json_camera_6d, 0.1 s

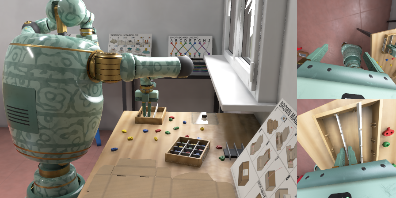R -8 76 1644, 1 96 29, 99 4 -17, 12. L -327 -225 1766, 1 96 29, 85 14 -51, 110. Base. Camera 574, -1 -96 -29
{"right": {"position": [-0.008, 0.076, 1.644], "rotation": [0.169, -0.284, 0.944, 0.986, 0.038, -0.165], "gripper": 0.012}, "left": {"position": [-0.327, -0.225, 1.766], "rotation": [0.526, -0.251, 0.812, 0.850, 0.142, -0.507], "gripper": 0.110}, "base": [0.000, 0.000, 0.000]}

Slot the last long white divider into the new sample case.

{"right": {"position": [-0.008, 0.077, 1.645], "rotation": [0.170, -0.286, 0.943, 0.985, 0.038, -0.166], "gripper": 0.017}, "left": {"position": [-0.327, -0.225, 1.766], "rotation": [0.526, -0.251, 0.812, 0.850, 0.142, -0.507], "gripper": 0.110}, "base": [0.000, 0.000, 0.000]}
